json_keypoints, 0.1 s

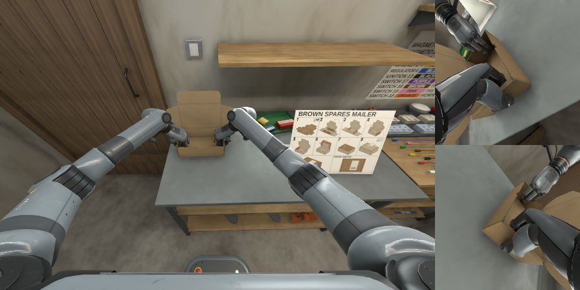R 660 -27 840, 18 -5 -98, -4 100 -5, 5, tips 16 34 124, 24 55 124, 6 55 124, -14 43 56. L 650 203 838, 18 17 -97, -6 99 16, 6, tips 17 -35 123, 24 -57 123, 6 -57 122, -14 -44 56. Base. Head 0 48. Camera 129 0 1422, 67 0 -74, 0 -100 0
{"right": {"points": [638.5, -21.4, 957.8, 660.8, -39.3, 840.6, 659.8, -14.7, 839.3], "thumb": [16.2, 33.6, 123.7], "index": [24.2, 54.9, 123.7], "middle": [5.6, 54.7, 123.5], "ring": [-13.6, 43.2, 55.8]}, "left": {"points": [628.7, 182.8, 954.8, 649.4, 215.4, 840.4, 651.0, 190.1, 836.4], "thumb": [17.3, -35.1, 123.1], "index": [24.5, -57.3, 122.6], "middle": [5.6, -57.2, 122.1], "ring": [-13.6, -43.7, 56.1]}, "base": [0.0, 0.0, 0.000], "head": [0.001, 0.837]}

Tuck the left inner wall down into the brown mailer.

{"right": {"points": [640.5, -18.1, 951.4, 663.7, -32.8, 834.1, 662.8, -12.4, 833.1], "thumb": [18.9, 52.7, 117.3], "index": [24.3, 50.2, 121.5], "middle": [5.6, 49.4, 121.1], "ring": [-13.6, 42.5, 56.5]}, "left": {"points": [630.6, 183.2, 947.0, 651.3, 212.8, 832.2, 652.6, 193.1, 829.0], "thumb": [18.4, -50.5, 117.6], "index": [24.4, -54.5, 122.2], "middle": [5.6, -54.5, 121.1], "ring": [-13.7, -43.2, 56.5]}}
